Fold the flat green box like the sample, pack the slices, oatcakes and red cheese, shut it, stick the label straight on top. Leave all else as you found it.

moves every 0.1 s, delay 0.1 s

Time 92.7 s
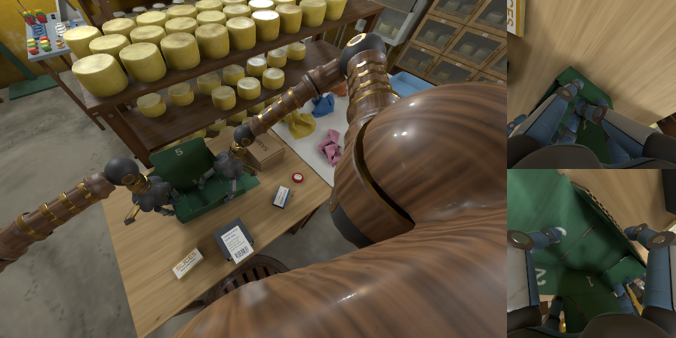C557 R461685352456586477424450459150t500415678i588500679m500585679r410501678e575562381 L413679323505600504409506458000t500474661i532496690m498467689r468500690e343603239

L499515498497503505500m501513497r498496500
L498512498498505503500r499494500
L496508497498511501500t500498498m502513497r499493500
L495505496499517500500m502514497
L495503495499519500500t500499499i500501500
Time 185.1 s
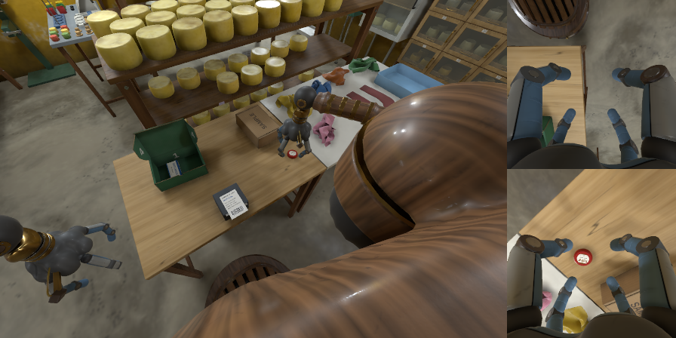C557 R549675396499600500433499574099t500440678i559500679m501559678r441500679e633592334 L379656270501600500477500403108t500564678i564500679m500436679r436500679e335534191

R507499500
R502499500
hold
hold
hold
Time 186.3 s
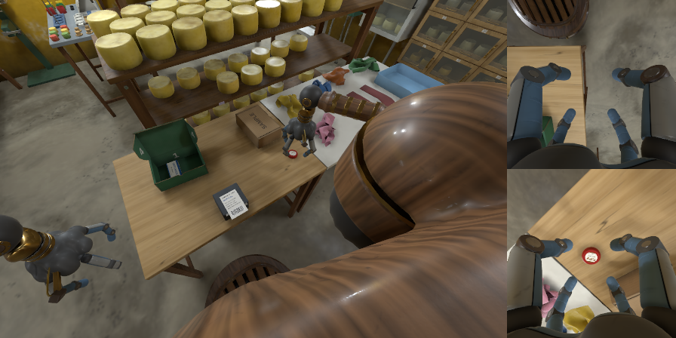C557 R553674396500600500434500576099t500440678i559500679m501559678r441500679e635591332 L379656270501600500477500403108t500564678i564500679m500436679r436500679e335534191

R500519510
R500527514
R500531515t500504500i496500500m500496500r505500500
R500531509i496500500m500496500
R501526503t500504500e493512502
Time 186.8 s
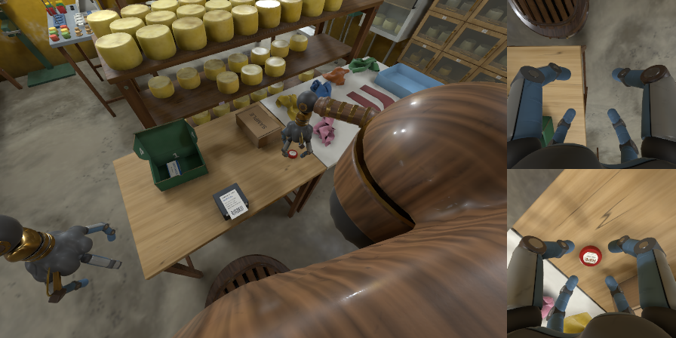C557 R553686402500600499434500575091t500445678i554500679m500555678r446500679e631597335 L379656270501600500477500403108t500564678i564500679m500436679r436500679e335534191

R500518500t500502500i496500500m500497500r504500500e496507501
R500511499t500510498i485500496m500486497r515500496
R500505499t500500501i498500500m500499500r502500500
Rt500507498i490500497m500489497r510500497
Rt500496501i508500502m500506502r492500502
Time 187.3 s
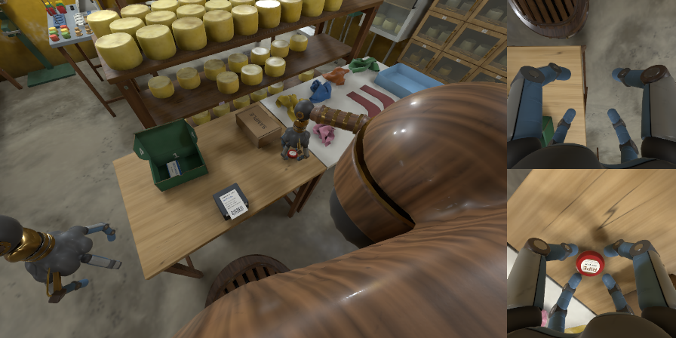C557 R553696404500600500434500576072t500453677i543500677m500545677r457500677e629601335 L379656270501600500477500403108t500564678i564500679m500436679r436500679e335534191

hold
Rt500499501i502500502m500502502r498500502
Rt500503501m500497501r503500501
hold
Rt500504500i496500500m500495500r505500500
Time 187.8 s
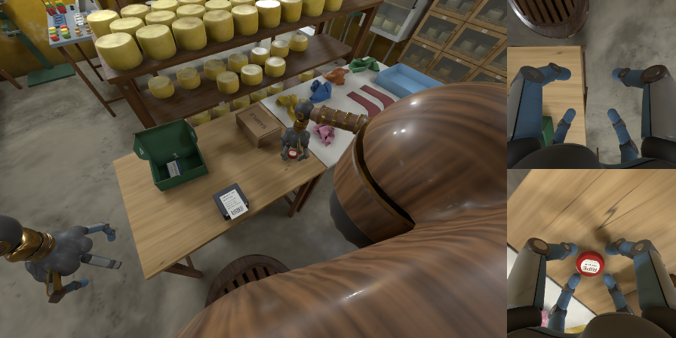C557 R553696404500600500434500576076t500452678i547500679m500547679r454500679e629601335 L379656270501600500477500403108t500564678i564500679m500436679r436500679e335534191

Rt500505500i496500500m500495500r505500500
Rt500505500i496500500m500495500r505500500
Rt500505500i496500500m500495500r505500500
Rt500505500i496500500m500495500r505500500
Rt500505500i496500500m500495500r505500500
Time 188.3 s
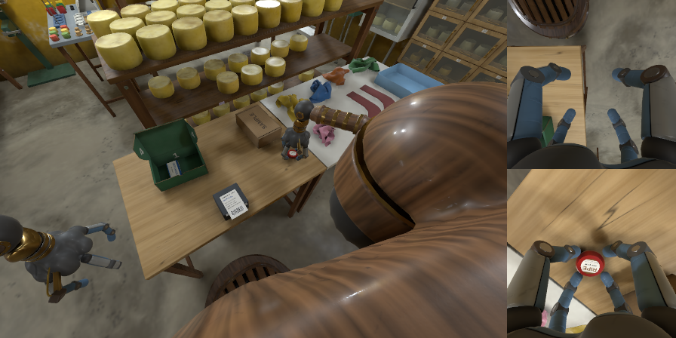C557 R553696404500600500434500576062t500459679i541500679m500540679r460500679e629601335 L379656270501600500477500403108t500564678i564500679m500436679r436500679e335534191

Rt500505500i496500500m500495500r505500500
Rt500501500i496500500m500495500r502500500
Rt500502499i497500499m500496498r504500498
Rt500505497i493500497m500492496r508500496
R500500499t500509496i489500495m500488494r513500494
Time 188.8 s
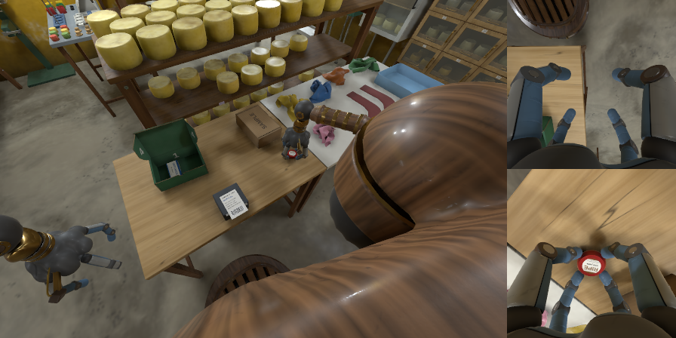C557 R553696404500600500434500576054t500462679i538500679m500536679r464500679e629601335 L379656270501600500477500403108t500564678i564500679m500436679r436500679e335534191

Rr512500495
Rm500489496
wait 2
R500488499
R499477499
R497471499
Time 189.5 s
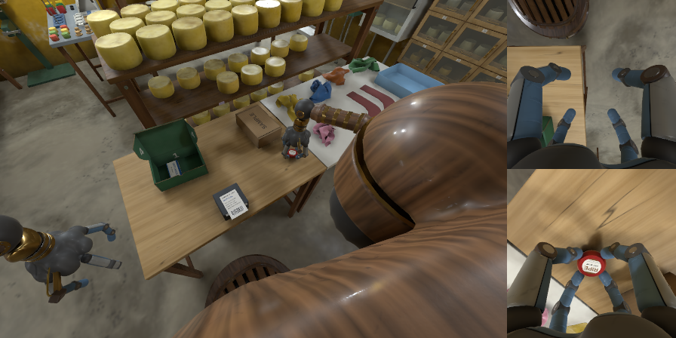C557 R553693403500600500434500576052t500463678i537500678m500535678r465500678e629601335 L379656270501600500477500403108t500564678i564500679m500436679r436500679e335534191

R493470498500499500500
R482471496501497501500e497487511
R471474494501497501500e491489517
R460480492501496500500e484495522
R452486491502495500500e477500526
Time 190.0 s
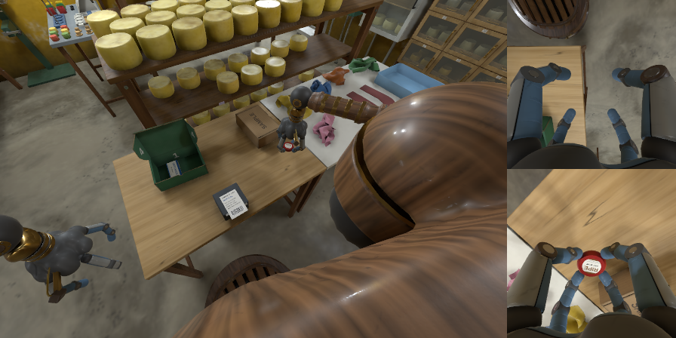C557 R543678402499600502432498573052t500463678i537500678m500535678r465500678e629594339 L379656270501600500477500403108t500564678i564500679m500436679r436500679e335534191

R448491490502494501500e473503527
R447494490502494501500e470506527
R447495490502494501500e468506527
R448497491502494501500e466506526
R448498491502494502500e464505525
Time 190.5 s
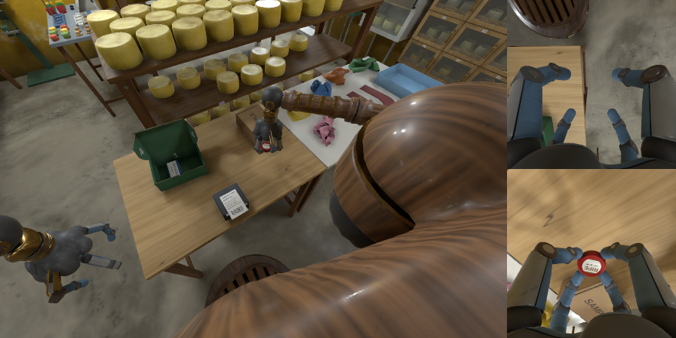C557 R514674397498600505424495565052t500463678i537500678m500535678r465500678e614595354 L379656270501600500477500403108t500564678i564500679m500436679r436500679e335534191

R448498490502494502500
R448498490502494501500
R448498490502494501500
R448498489503494501500e456503520
R448498488504494501500e455500519
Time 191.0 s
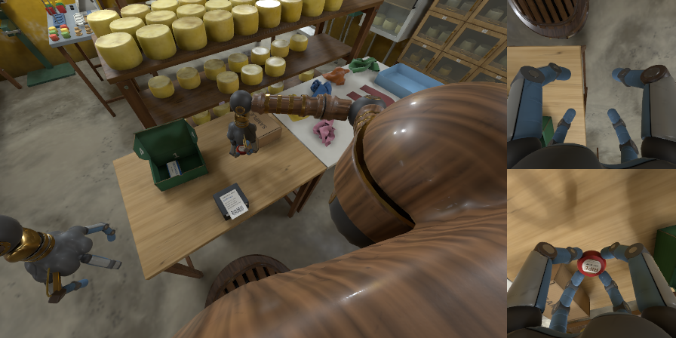C557 R485673393496600508417492555052t500463678i537500678m500535678r465500678e593598367 L379656270501600500477500403108t500564678i564500679m500436679r436500679e335534191

R449497488504495501500e453500517
R449496486505495501500e451500515
R449495486506495500500e449499513
R449494485506495500500e446498510
R449495484505495499500e445497508
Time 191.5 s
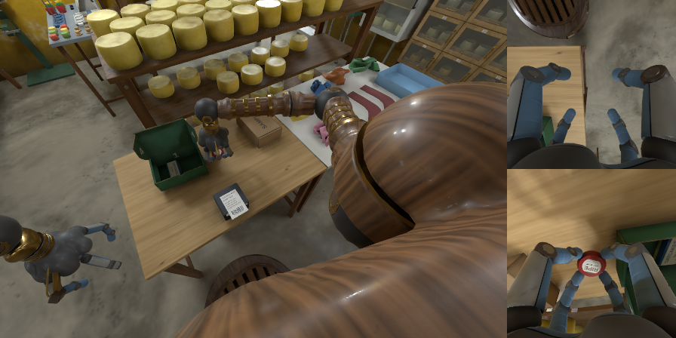C557 R453671385495598518411488545052t500463678i537500678m500535678r465500678e560597377 L379656270501600500477500403108t500564678i564500679m500436679r436500679e335534191

R450497485505494499500e443496505
R450499487505493499500e445496502
R452500490503494500500e448498498
R459501496499495501500e461501496
R468502503497495503500e474502496
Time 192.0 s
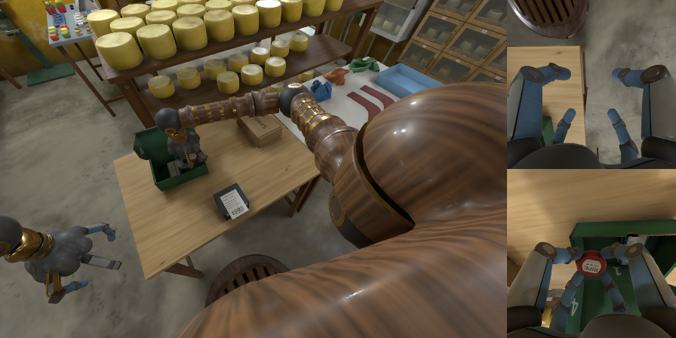C557 R428671380496597523407488535052t500463678i537500678m500535678r465500678e536596379 L380656270501600500477500403108t500564678i564500679m500436679r436500679e336534191

R481502506496496503500e489501498
R491500505497498503500
R497499504i489499496r511499496
R501500501499500501500
hold
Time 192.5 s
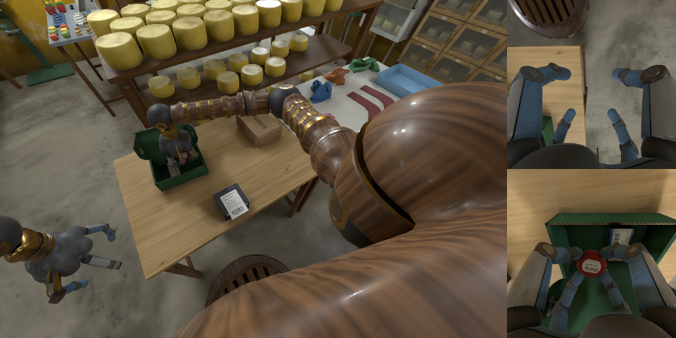C557 R419672382492598517406487531052t500463678i537500678m500535678r465500678e529596378 L380656270501600500477500403108t500564678i564500679m500436679r436500679e336533191

hold
hold
hold
R503499500
hold
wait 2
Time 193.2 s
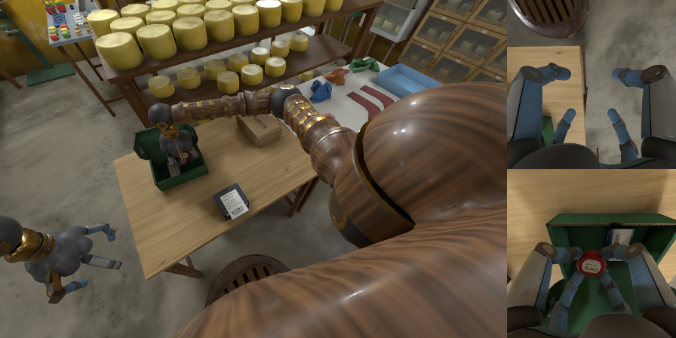C557 R420672382492598517406487532052t500463678i537500678m500535678r465500678e530596378 L380656270501600500477500403108t500564678i564500679m500436679r436500679e336534191

R501509502497500498500
R500521504493500496500
R499530505491500496500
R499534504491500496500e484512492
R500533502493500497500
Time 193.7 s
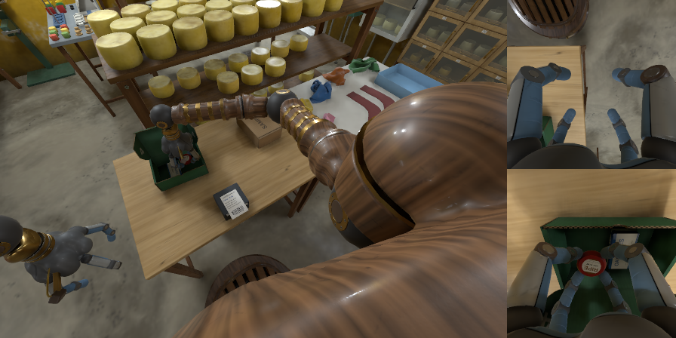C557 R419683384497600506406495533052t500463678i537500678m500535678r465500678e524601375 L380656270501600500477500403108t500564678i564500679m500436679r436500679e336534191

R501527501496500498500
R502519500498500499500
R501511500
R501505500
hold
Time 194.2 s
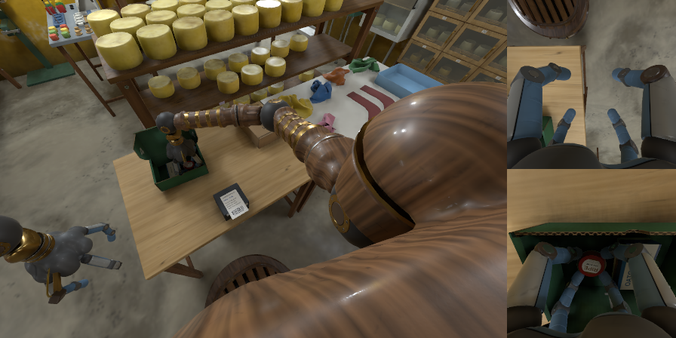C557 R419695384500600500405501533052t500463678i537500678m500535678r465500678e521606372 L380656270501600500477500403108t500564678i564500679m500436679r436500679e336533191

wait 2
Rt500504499i494499498m500495498r506500498
Rt500499500i499500500m500499500r501500500
Ri501500500m500501500r499500500
Rt500499500i502500500m500502500r498500500
Rt500498500i502500500m500502500r498500500
Rt500497500i503500500m500503500r497500500
Rt500492500i507500500m500508500r492500500
Rt500494500m500508500r492500500
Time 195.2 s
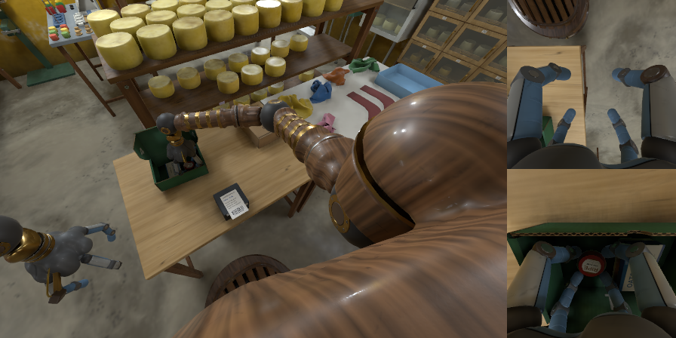C557 R419695384500600500405500533059t500460679i540500679m500538679r462500679e521606372 L380656270501600500477500403108t500564678i564500679m500436679r436500679e336533191

R501499499
Rt500498500
hold
hold
hold
R502489500t500496500i504500500m500504500r496500500 L497499510501502498500t500495500i495500500m500506500r506500500
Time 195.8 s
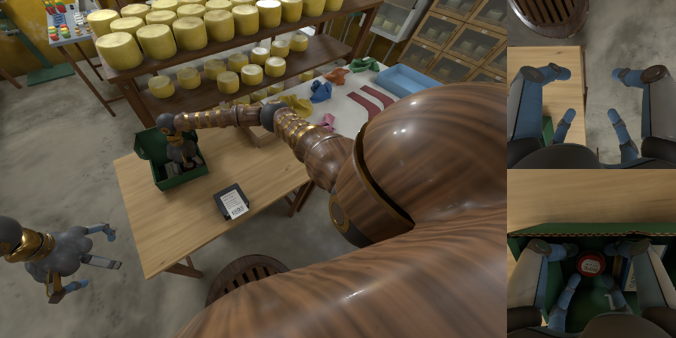C557 R419695384500600500405500533073t500454679i546500679m500546679r454500679e521606372 L380656270501600500477500403108t500564678i564500679m500436679r436500679e336533191

R502478499t500495500 L492499522503505495500t500489500i489500500m500511500r511500500
R500471495503498501500e501485507 L488500535505508492500t500489500i488500500m500512500r512500500
R500468490507496501500t500499500 L484500545506510490500t500498500i498500500m500501499r502500499
R506464488509496503500t500501500 L481500552507512488500t500492499i489500498m500512497r513500497e492530516
R512462487510498505500 L479500556509513487500t500498500i498500500m500503500r503500500e492538518
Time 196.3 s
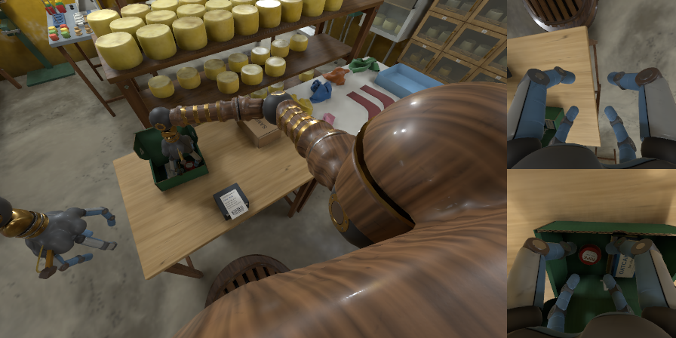C557 R419681381499600508404497529081t500449679i550500679m500550679r450500679e523600375 L373656288515599506465511407089t500555679i555500679m500446679r446500679e334539193

R519465489508499508500 L479500557511513488500t500496501i496500501m500503501r504500501e493545519
R524469492505500510500 L479500557511512489500t500493498i489500498m500510498r510500498e494549524
R529472501499499511500 L480501558512512489500t500482494i474500491m500525491r525500491e497550530
R531474510494497512500 L479502558513512489500t500501500i501500500m500499500r498500500e500548536
R532474519491495513500 L479502558513511489500m500490503e504548540
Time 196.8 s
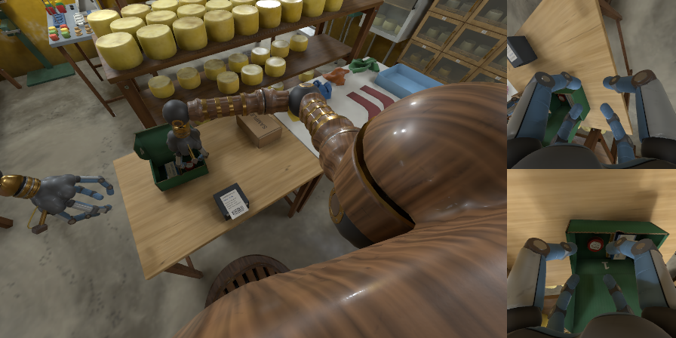C557 R430663379481597516406477526080t500450679i550500679m500550679r450500679e545594379 L362656321542589518449539423054t500539675i535500674m500465674r465500674e331562206

R531472525489492514500 L479500557513510490500i515500505e508544546
R525476529490487514500 L482502551513509491500e511540547
R518479532492484515500 L483503547513508492500r498500501e513532549
R511481534493482515500 L485502542511507494500e514522550
R507483537493481515500 L488501535509505495500e515517545
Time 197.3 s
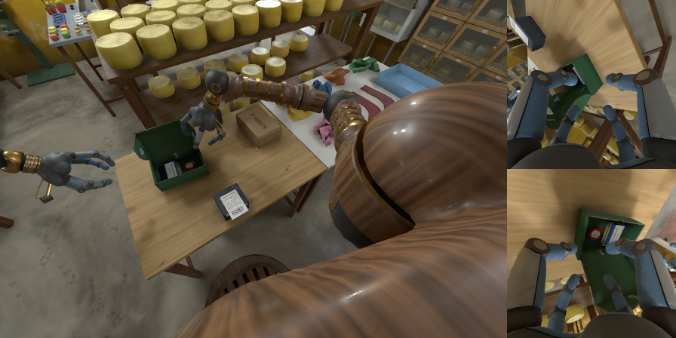C557 R442650393455589493411456510080t500450679i550500679m500550679r450500679e574599374 L351657350563573527447565445080t500550679i549500679m500451679r450500679e335585229

R503484538494480515500 L491501527508504496500e515514538
R500485537495478514500 L494501518506502498500e511508529
R497485534495478514500 L497500510503501499500
R494485529497481512500 L498499503
R493487522499485510500 L500499500
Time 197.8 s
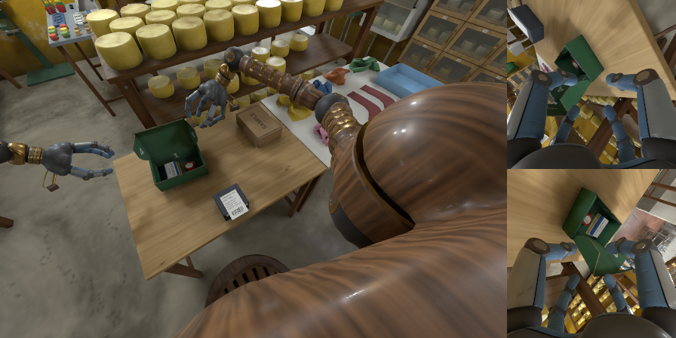C557 R442641412442572462428433484080t500450679i550500679m500550679r450500679e568601374 L348658362569566530449574456080t500550679i549500679m500451679r450500679e342591246

R495490514500489507500
R497494508500494504500
hold
hold
hold
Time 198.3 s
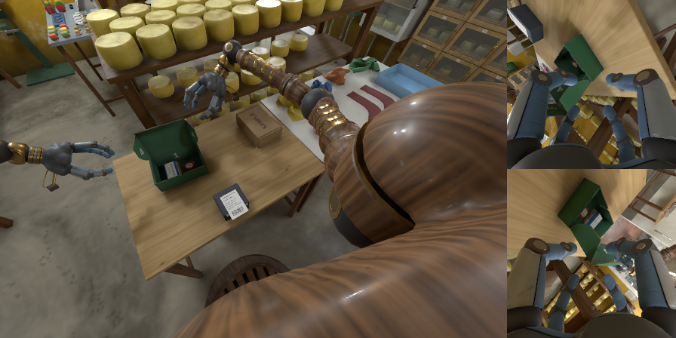C557 R440638418441566453437426475080t500450679i550500679m500550679r450500679e556599377 L348658362569566530449573456080t500550679i549500679m500451679r450500679e342591246

R501499499
hold
R500499498
L501498499
hold
hold
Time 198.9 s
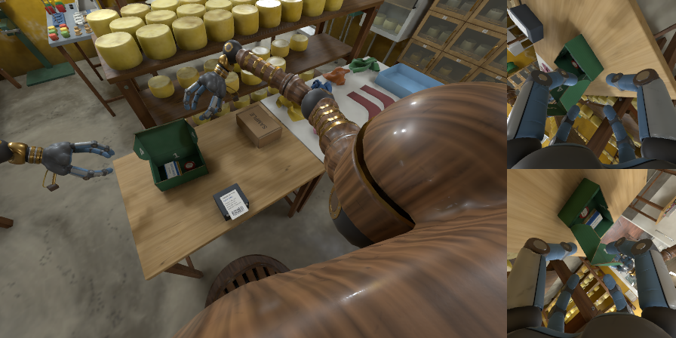C557 R440638417441566453437426475080t500450679i550500679m500550679r450500679e556599377 L348658362569566530449573456080t500550679i549500679m500451679r450500679e342591246

hold
R500499499 B503502496
B511508487
B520514477
L499502501 B524517472
B522515475
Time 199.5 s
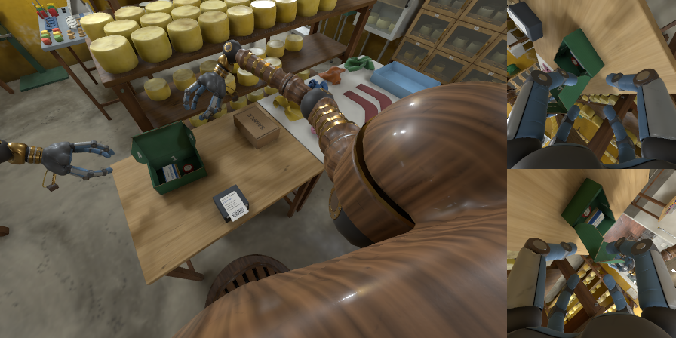C557 R439637418441566453437426475080t500450679i550500679m500550679r450500679e554599378 L347657363568566530449573456080t500550679i549500679m500451679r450500679e340591248

B515510483
hold
L505494495
hold
hold
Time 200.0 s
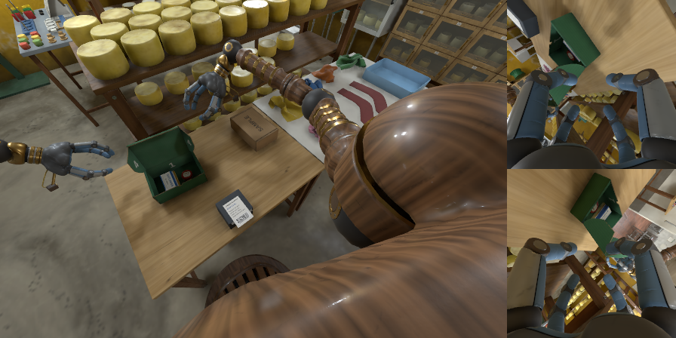C557 R440637417441566453437427475080t500450679i550500679m500550679r450500679e557599376 L348658361569566530449573456080t500550679i549500679m500451679r450500679e342590245

hold
hold
hold
hold
hold
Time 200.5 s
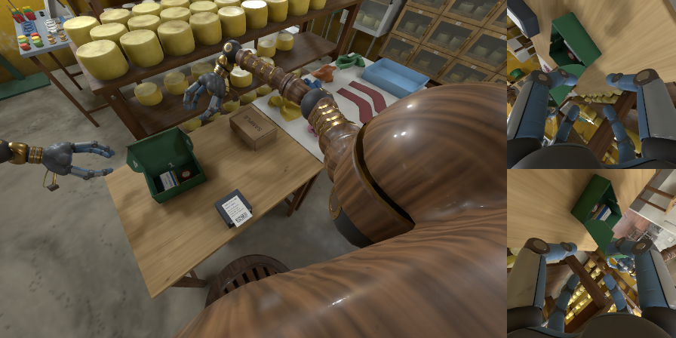C557 R440638417441566453437427475080t500450679i550500679m500550679r450500679e556599376 L348658362569566530449573455080t500550679i549500679m500451679r450500679e342591246

hold
R500513499499500500500 L500500500498500499500
R500528499499500499500 L498501501497501498500
R500538499498500499500
R500539500498500499500e484511496
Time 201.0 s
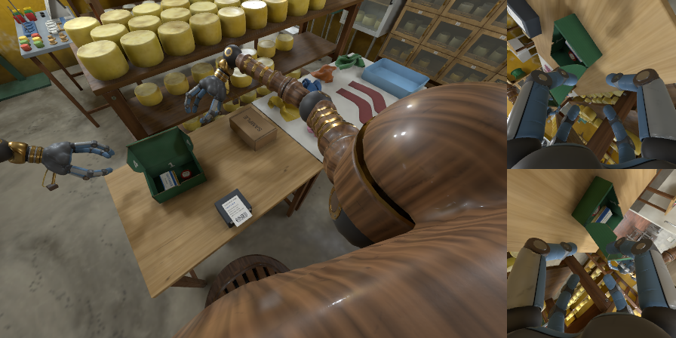C557 R439644417442566453437427476080t500450679i550500679m500550679r450500679e554602376 L347658362570566528450573454080t500550679i549500679m500451679r450500679e343591249

R500530498e486506499
R501517498500500499500
R501508498
hold
L501499499
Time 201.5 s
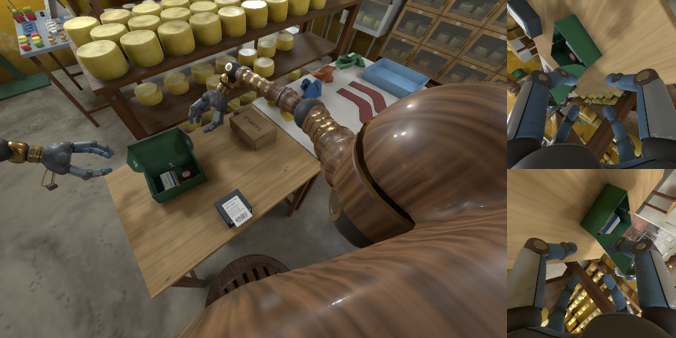C557 R439658417443566451436427477080t500450679i550500679m500550679r450500679e551606374 L347658362570566528450573454080t500550679i549500679m500451679r450500679e343590249

hold
R499499498 L503499500
R491499493 L511499504
R481499487 L520499510
R473499482 L527499515e506501513
R471499481 L531499518e507501514
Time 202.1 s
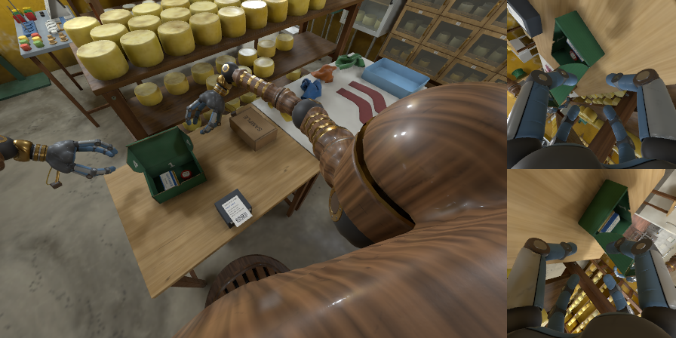C557 R435658415443566451436427477080t500450679i550500679m500550679r450500679e548607374 L351658364570566528450573454080t500550679i549500679m500451679r450500679e343591250

R472498481 L530499516e507503513
R477498482 L527498512e506504511
R486498483503501502500 L523497506502499501500e501502501
R495497482506500504500 L519497499506499503500
R504496479511500508500 L517496489511500506500
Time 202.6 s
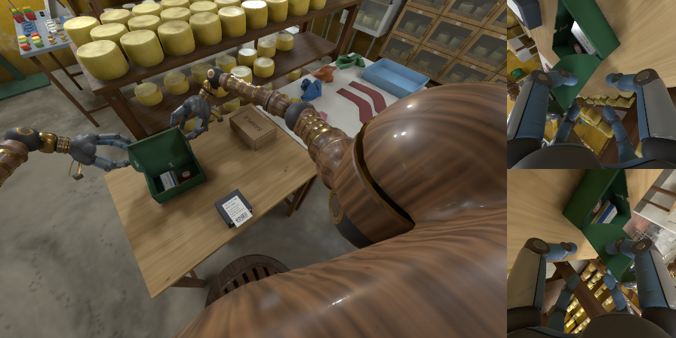C557 R421658405443566452436427476080t500450679i550499678m500550679r450500679e544609373 L367658372569566528449573454080t500550679i549501679m500451679r450500679e345591252

R509496477516500511500e541522487 L516496482516500509500
R513497476521500513500i501501501e547526481 L516497478520500512500e489512446
R515499475524500515500i501502501m501500500e547532472 L515498476523500514500i501498500e493515442
R515503475525500516500e544538463 L515502476525500515500e500523441
R515507475525500516500e539542455 L515506476526500515500e507530442
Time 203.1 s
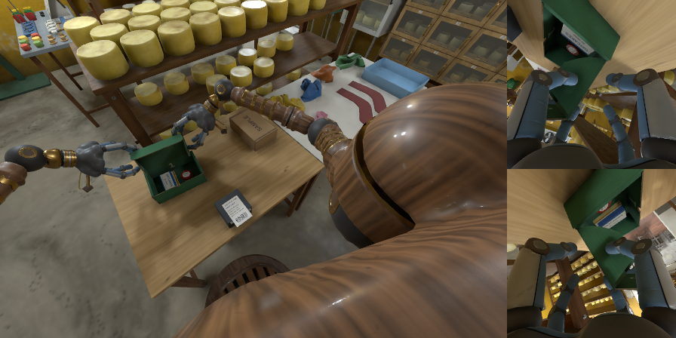C557 R426657393427565478453429447080t500450679i550500679m499550679r450500679e572626359 L375657363554565553432571482080t500550679i549501679m500451679r450500679e338599218

R514511476526500517500m502500500e533545448 L515509477527500515500i501499501e514536444
R513514478526499517500e530540446 L514512478527500515500i501499501e522542448
R511515482524499515500e525531451 L512514479525500515500i501499501e529546453
R509517489521500513500e518524458 L509515481523500514500e535547459
R507516495515501509500i499500500m502499500 L505512485517500510500m501500500
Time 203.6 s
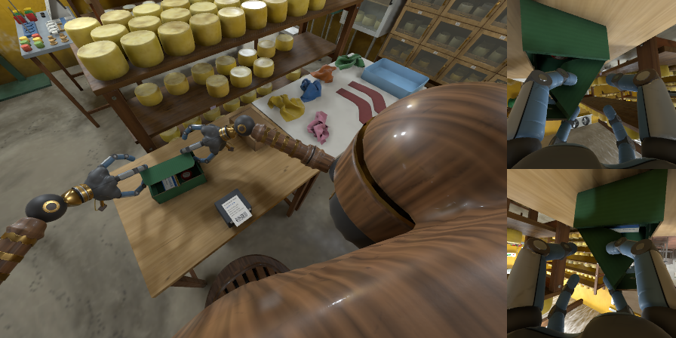C557 R431662384411546503471449419081t500450679i550500679m499550679r450500679e587644336 L380661353539547579415552511080t500550679i550500679m499450679r450500679e346616194

R505512500509501505500m502499500 L500508490510500506500
R503507501505500502500 L496499491502499502500m502500501
L492488489495497499500
L492481487490496497500i499500499m501500500e482472496
Ri500500499 L497479487486495496500i499501499m500500499e488482499
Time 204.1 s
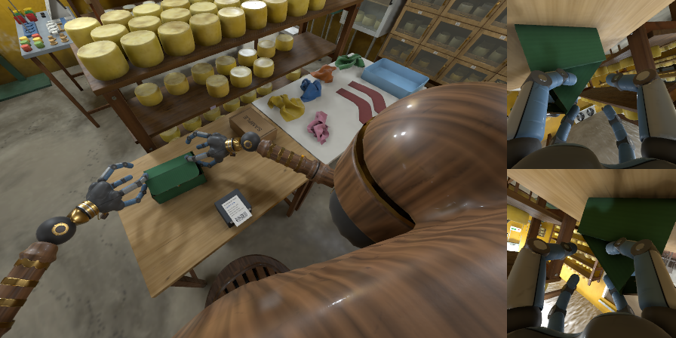C557 R433666383407536511475461411081t500450679i550500679m500550679r450500679e590648326 L379663347533539586410541516080t500550679i551499679m501450679r450500679e353623183

L501480489484494497500e493491504
L506481491481491497500m499500500e496500513
Rm501499500 L511482493478488496500e492497524
R501500500500500501500 L515485496476486496500
L519488499474485496500
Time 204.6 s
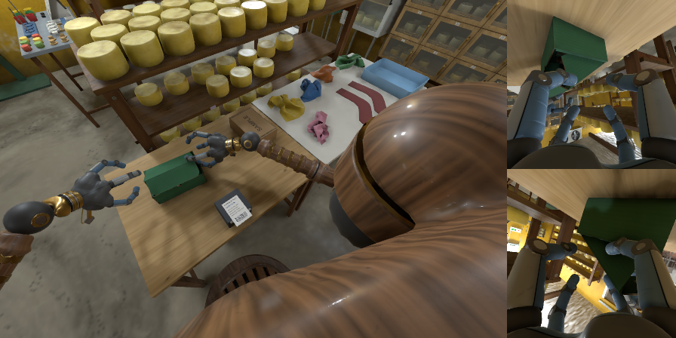C557 R433666383407536511475461412080t500450679i549500678m500550679r450500679e590648327 L380653341524563574413548487080t500550679i549500679m500450679r450500679e349618186

Ri500500501 L523493503473484497500
Rm501498500 L526499507472483497500
L526504510474484497500
L526506511476485498500
Ri500501500 L521505509482489500500
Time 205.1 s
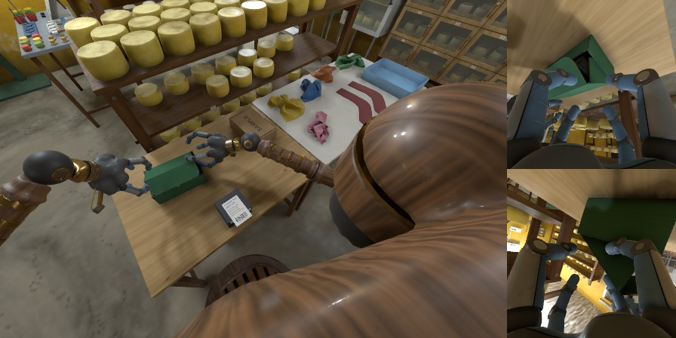C557 R433667383407536511475460412080t500450679i549500679m500550679r450500679e590648326 L391652342511591540428535440080t500550679i549500679m500450679r450500679e340605220

L514504506489493500500
L506501502494497500500
Ri501500500m501500500 L502500499498499500500
hold
R500499498i501501500
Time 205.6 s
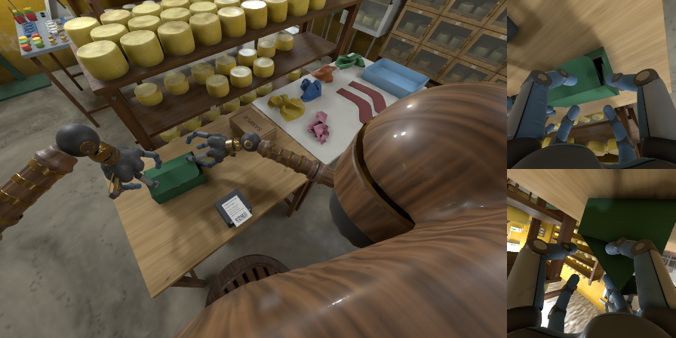C557 R433667383407536511475460412079t500450679i549500679m500549679r450500679e590648326 L397654344507597522437522426080t500550679i549500679m500450679r450500679e342601238

L501499499
hold
Rm501501499
R499499499
hold
R500500498
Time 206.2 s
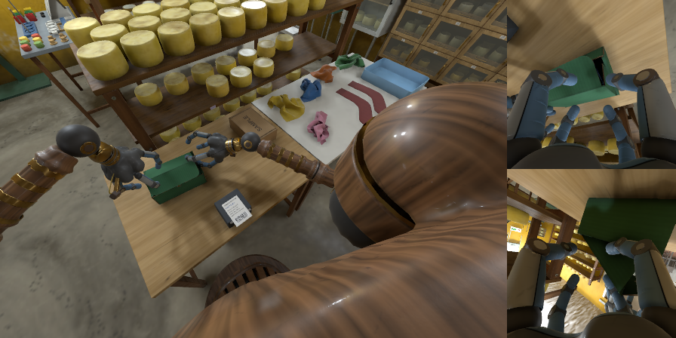C557 R433667383407535511475460412079t500450679i550500679m500549678r450500679e590648326 L397654344508597522437522426080t500550679i549500679m500450679r450500679e342601238

hold
Rm502501501
R500499499 L500502499499500499500
Ri501500500m502501501 L499510500496500498500e501500505
R499498502501499499500 L498516501494501496500
R496495511501499497500m501501500 L498514501494501496500
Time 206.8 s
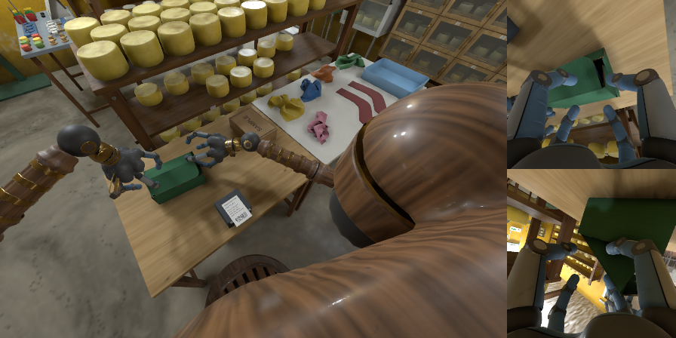C557 R433667383407536510475460412080t500450679i550500679m500550679r450500679e590648327 L396657344510598518437520425080t500550679i549500679m500450679r450500679e342601239

R493491519500498495500 L499509500496500498500
R490489523500496490500
R486489521500493486500i499500500m499500500
R482492515500491482500m499499500 L500500499500500500500m501500500
R479494511500490479500
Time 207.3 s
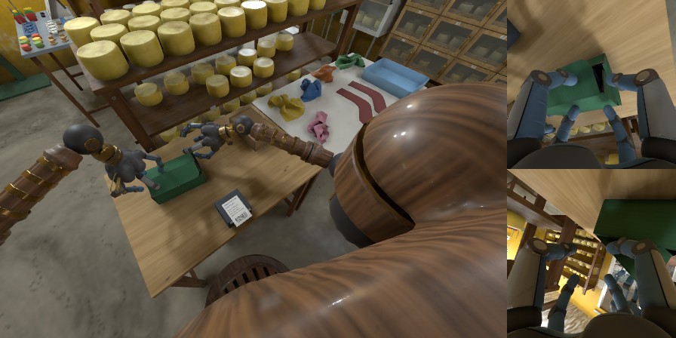C557 R428663393413549503476464410081t500450679i550500679m501551679r450500679e583637345 L396661344513598513438519424080t500550679i549500679m499450679r450500679e343602240

R477496508500488477500
R476498505499487476500
R474501502498488477500
R471504499499490479500
R469507497500492480500e425462516
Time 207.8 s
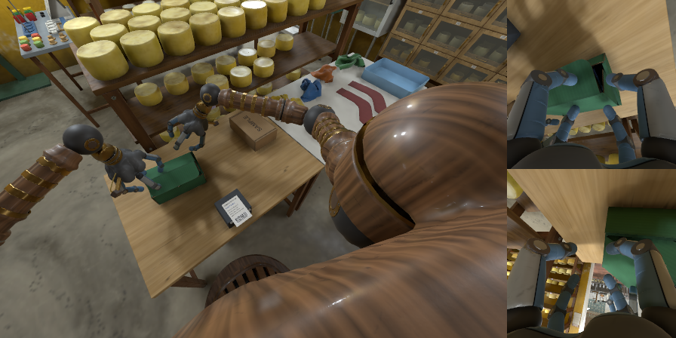C557 R416664396443581485483470406080t500450679i550500679m500550679r450500679e556608373 L396661344513598513438519424080t500550679i549500679m500450679r450500679e343602240

R467511494502496481500e425467507
R464514491505499483500e426476497
R463517489506501484500e425483488
R461518489507503486500e425486481
R463519489508504488500e430490476 Lm501501500
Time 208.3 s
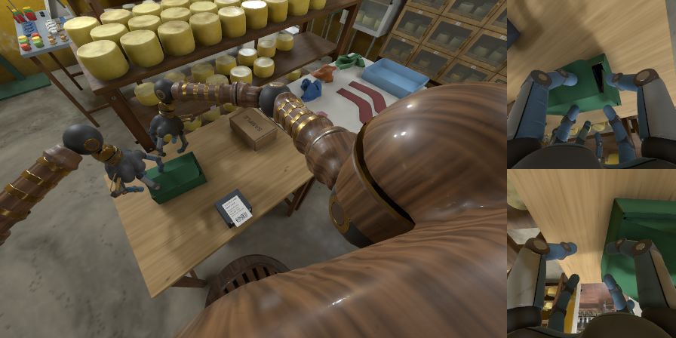C557 R398672393475596484481479404080t500450679i550500679m500550679r450500679e516592375 L396661344513598513438519424081t500550679i549500679m500449679r450500679e344602240

R472520486506503492500
R481518486504502496500 L501500499502500501500
R490515489 L502501499508501504500
R496508493 L503503499516502508500m500502500
R499505495 L502505499522502510500
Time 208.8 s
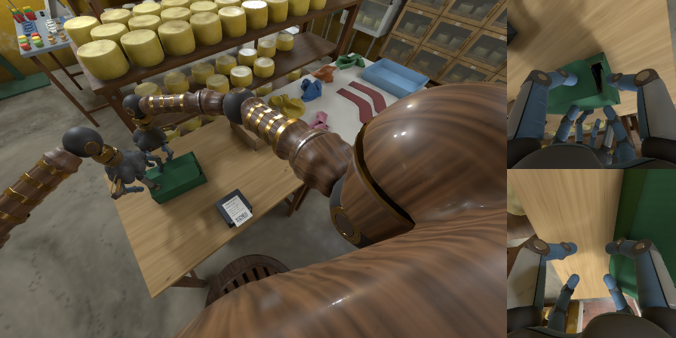C557 R384681387489599493475490404080t500450679i548499679m500550679r450500679e492591366 L396661344511598519437521426081t500550679i550500678m501450679r450500679e344603237

Ri502503501 L501506499524502510500i500500501m499500500e503523458
R502501498i503504501 L499507501523501508500e507524460
L498508504518500505500
Ri504505500 L497508507512500503500
Ri504506500 L497509507507500504500
